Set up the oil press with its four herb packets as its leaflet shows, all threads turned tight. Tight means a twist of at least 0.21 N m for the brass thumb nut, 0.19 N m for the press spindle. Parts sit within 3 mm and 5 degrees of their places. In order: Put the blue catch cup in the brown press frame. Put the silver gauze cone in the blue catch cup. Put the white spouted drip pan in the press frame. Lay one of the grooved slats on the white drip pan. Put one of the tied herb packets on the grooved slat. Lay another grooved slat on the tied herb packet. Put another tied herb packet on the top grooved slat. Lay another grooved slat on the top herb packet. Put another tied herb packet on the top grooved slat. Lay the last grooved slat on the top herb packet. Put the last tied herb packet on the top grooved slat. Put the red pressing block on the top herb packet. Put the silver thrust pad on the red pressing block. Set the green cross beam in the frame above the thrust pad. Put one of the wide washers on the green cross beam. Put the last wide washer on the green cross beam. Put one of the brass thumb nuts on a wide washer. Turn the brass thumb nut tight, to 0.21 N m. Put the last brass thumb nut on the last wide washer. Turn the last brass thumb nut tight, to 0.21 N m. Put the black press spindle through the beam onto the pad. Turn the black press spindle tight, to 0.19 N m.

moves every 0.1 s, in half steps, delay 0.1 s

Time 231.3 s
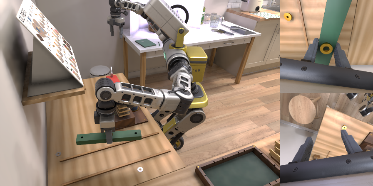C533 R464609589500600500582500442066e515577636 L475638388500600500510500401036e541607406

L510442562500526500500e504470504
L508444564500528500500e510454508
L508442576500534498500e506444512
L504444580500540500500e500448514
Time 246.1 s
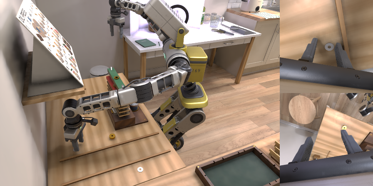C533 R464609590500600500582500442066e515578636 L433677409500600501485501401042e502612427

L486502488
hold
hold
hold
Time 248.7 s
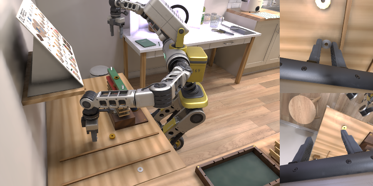C533 R464609590500600500582500442066e515578636 L454671418500600500521500402022e526607411

L573458530500458500500
L575438530500450500500
L565422526500448500500
L551410519500448498500
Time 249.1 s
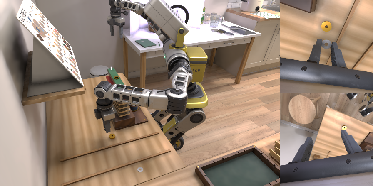C533 R464609590500600500582500442066e515578636 L468661423499600499549500413022e537609406

L536412511502452498500
L522428505502464498500
L512442504500474498500
L506452504500478498500
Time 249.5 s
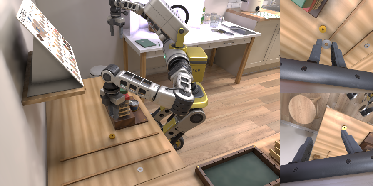C533 R464609589500600500582500442066e515578636 L475643426500600500575500433022e541608405

L506446510500476500500e496476504
L507428522500468500500
L503412540500464500500
L500414558500464500500
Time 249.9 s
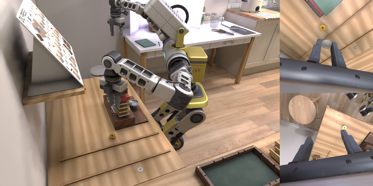C533 R464609589500600500582500443066e515577636 L476630429500600500586500449022e540604406

L494426576500468500500
L490440590500472500500
L487456594502478500500e463440537
L484470592502484500500
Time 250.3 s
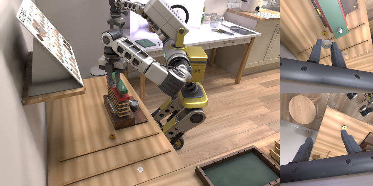C533 R464609590500600500582500442066e515577636 L474615446500600499595500469022e532592412

L486480580502490500500
L489490556500494500500
L491492544
L491492552502496500500
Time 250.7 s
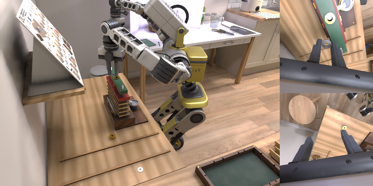C533 R464609589500600500582500442066e515577636 L472611462500600499597500476022e524582420

L488492570502494500500
L482490591500494500500
L481488603500494500500e460458565
L481490603500492500500
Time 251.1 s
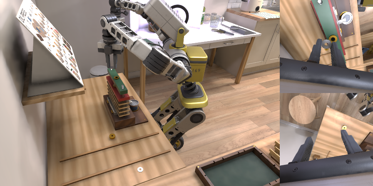C533 R464609590500600500582500442066e515577636 L468609481500600499598500481022e516575431

L482496589500492500500
L488504564
L493506538502498502500
L498504516502498502500
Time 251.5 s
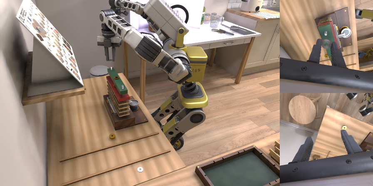C533 R464609590500600500582500442066e515577636 L465609495500600499599500484022e511571441

hold
hold
L500516498
L498530498
